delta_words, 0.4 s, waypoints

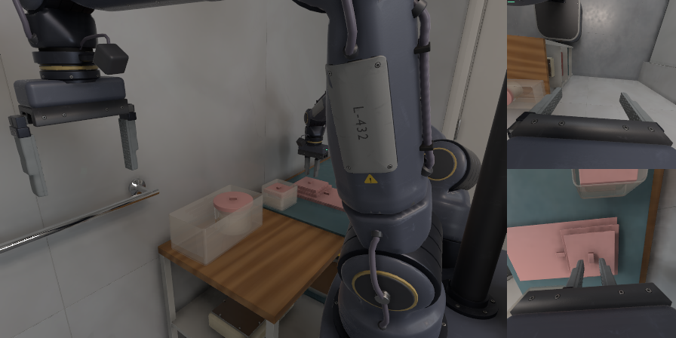R 235 441 1181, 0 100 0, -78 0 63, 28. L -220 147 395, 0 100 0, -63 0 -78, 110. Base. Camera 534, 0 34 94, 100 0 0

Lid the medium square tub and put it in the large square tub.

R down 30 tipaway 0 L right 0 B500500500
